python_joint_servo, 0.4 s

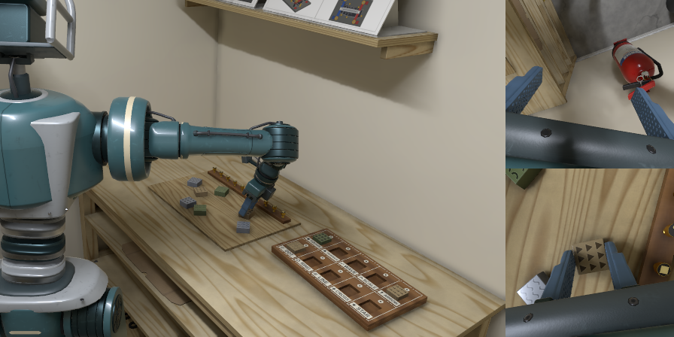R joints 68 86 -97 84 -62 52 -74, 393 -496 915, 22 34 -91, 84 -54 0, 38. L joints 157 37 -113 101 -36 102 -121, 317 156 1373, 0 0 -100, 0 100 0, 110. Torso joints 490. Base. Camera -1032 -379 1688, 91 -8 -41, -7 -100 5
right.servo_j([1.191, 1.507, -1.692, 1.471, -1.080, 0.907, -1.299])
right.gripper.move(0.038)
left.servo_j([2.744, 0.640, -1.970, 1.762, -0.622, 1.781, -2.109])
left.gripper.move(0.110)
torso.move(0.490)
base.move(0.000, 0.000, 0.000)

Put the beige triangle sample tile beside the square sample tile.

right.servo_j([1.200, 1.530, -1.681, 1.490, -1.090, 0.924, -1.287])
right.gripper.move(0.020)
left.servo_j([2.745, 0.641, -1.970, 1.763, -0.622, 1.781, -2.109])
